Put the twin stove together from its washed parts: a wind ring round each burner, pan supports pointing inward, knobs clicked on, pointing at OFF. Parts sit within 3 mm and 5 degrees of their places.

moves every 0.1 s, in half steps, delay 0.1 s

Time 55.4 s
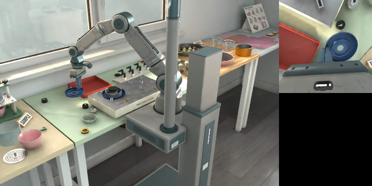C526 R405677631497600493472493404002e477575607

R603466546498464499500
R603470546500464500500
R603476546500462500500
R605480547498462499500
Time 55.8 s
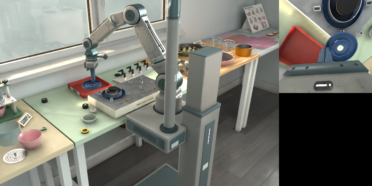C526 R427670641499600493498493400002e492566609

R605486547498462499500
R606492546497462500500
R606500546499462502500
R605508547500462500500
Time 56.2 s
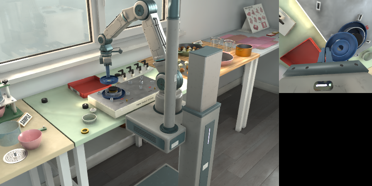C526 R448667650501600493525493403002e505560610

R605518547500462500500
R603522546500464500500
R602526545500464500500
R597526541498466499500
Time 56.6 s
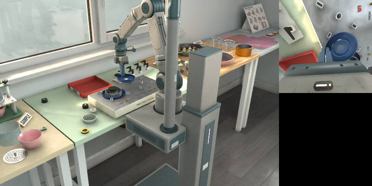C526 R473671661502600494552494415002e515558612

R577522534498472499500
R555516524500480500500
R526506512
R508502503501496498500
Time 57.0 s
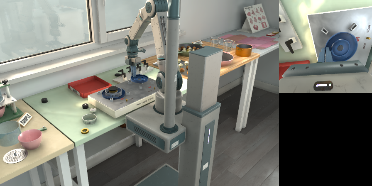C526 R487676668504600495567494426002e519559615

R500498500
R500498500498500499500
R500498500
R500500500
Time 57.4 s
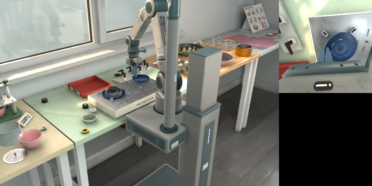C526 R488676668504600495568493427002e519559615

hold
R503510500500500497500
R503520502498500496500
R502524501
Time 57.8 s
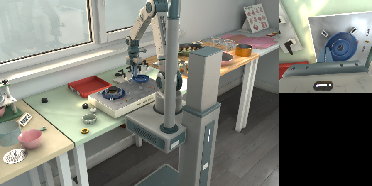C526 R488677668505600495567493426002e518559615

R500520500
R501520498
R500520500
R500514500
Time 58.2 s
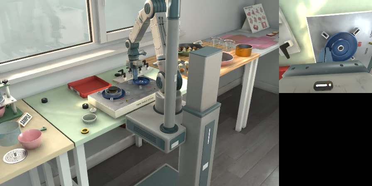C526 R488682668506600494567492427002e516561619

hold
hold
R500502500500500500511
hold
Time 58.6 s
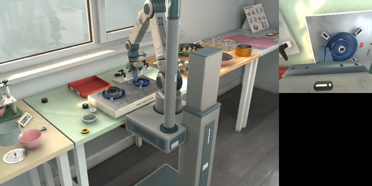C526 R488683668506600494567492427002e516562620

hold
hold
hold
hold
R497476498
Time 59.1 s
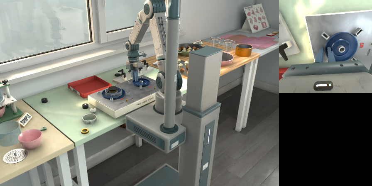C526 R488683668506600494567492427013e516562620

R491456488
R470454460502500501500
R445468430502500501540
R430474414502498501500
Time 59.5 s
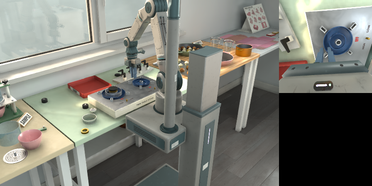C526 R484676663505600495567492426013e517559614

R429476408502498501500
R431478410502500501500
R429480408502500501500
R428484410502500504500
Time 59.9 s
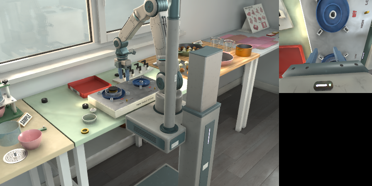C526 R469671644505600496568494427053e516556603

R429488408
R429492408500500503500
R426498409502500501500
R428510410502500501500
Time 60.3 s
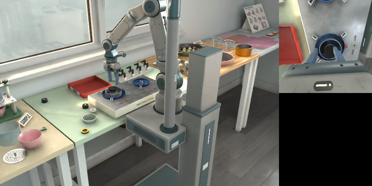C526 R454669625503600498568496427053e514555597

R429520411502498504500
R431534412
R434546415
R438558423502500501500
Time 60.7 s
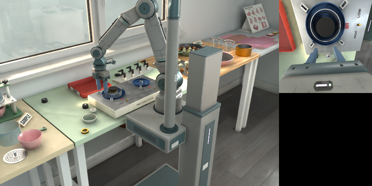C526 R438676604501600499568498427053e502558597

R445564433
R458558446502500504500
R472542464
R486520482
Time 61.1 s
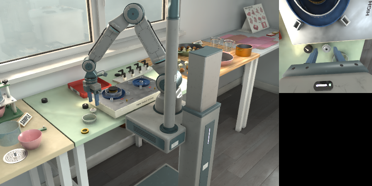C526 R429687592500600500568500427053e488564596

R496506495
hold
hold
hold
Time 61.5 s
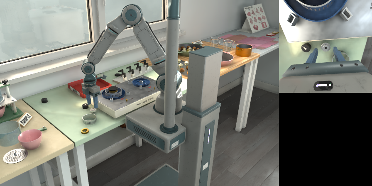C526 R428688592500600500568500427053e487565596

hold
R498514499
R500528497
R500536497
R501530498e478512496
R503522500e482510494
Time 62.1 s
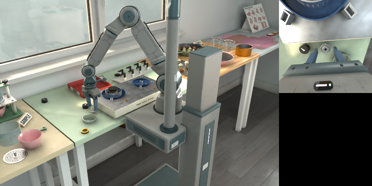C526 R428693591500600500568500427053e483567596

R500514500
hold
R500502500
R500500500500500500471
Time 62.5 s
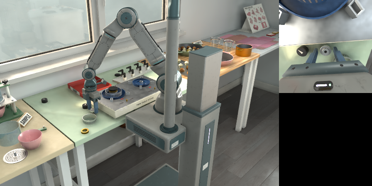C526 R428696591500600500568500427053e482568596

hold
hold
hold
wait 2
R500480500
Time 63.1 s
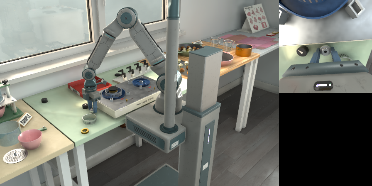C526 R428696591500600500568500427036e482568596

R502456501
R510434507500504500500
R519424517500508500500
R536420535500516500500
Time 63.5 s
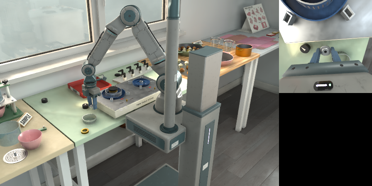C526 R429688592500600500568500426036e487565595

R552422550498522499500
R563430563498528499500
R569442568501530498500
R574458571501532498500
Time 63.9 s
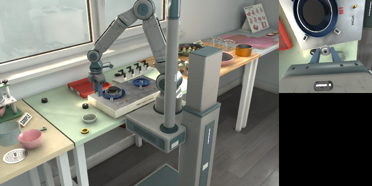C526 R440671603499600500554500416036e509555592

R577474574500534500500
R579488578500534500500
R581496579501534498500
R581502579501536498500
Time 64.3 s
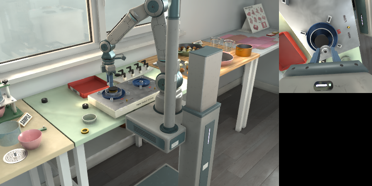C526 R454666617499600500535500406036e518553590

R581506579501536498500
R582510577500536500500
R582514577500534500500
R579518578501534498500
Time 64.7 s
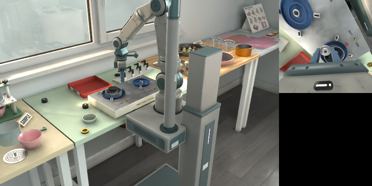C526 R471667633499600500510500401036e523552590

R579520578501534498500
R577520577501536498500
R574520571500534500500
R559518558500526500500
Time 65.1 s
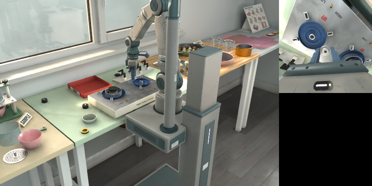C526 R489672651500600500482500402036e523553598

R543514540503518500500
R523506520
hold
hold
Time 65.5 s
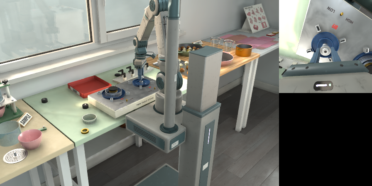C526 R497674658500600501471501404036e523554601

hold
R497512500497500500500
R499522502
R498524503
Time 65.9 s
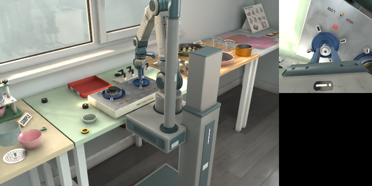C526 R497676658500600500471500404036e522555603

R500518500
R498516499
R500518500
R500512500
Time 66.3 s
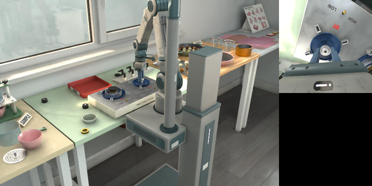C526 R497679658500600500471500404036e520555605

R500506500
hold
hold
R500502500500500500513
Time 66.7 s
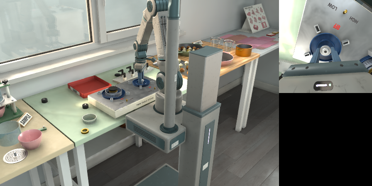C526 R497681658500600500471500404036e520556606

hold
R500502500
hold
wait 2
R498478496
